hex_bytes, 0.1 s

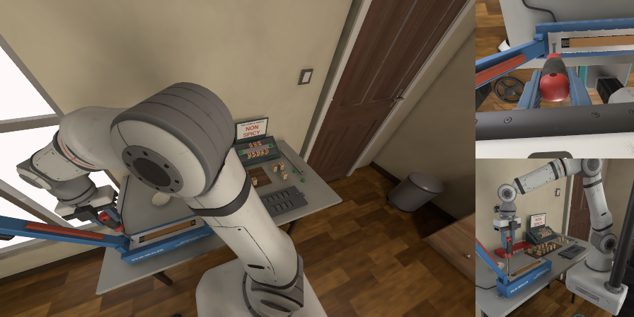R -394 464 234, -1 100 0, 93 1 37, 31. Base. Camera 724, 0 67 74, 100 0 0

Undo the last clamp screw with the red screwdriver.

7F87F68077FB808AE9FFF800800800
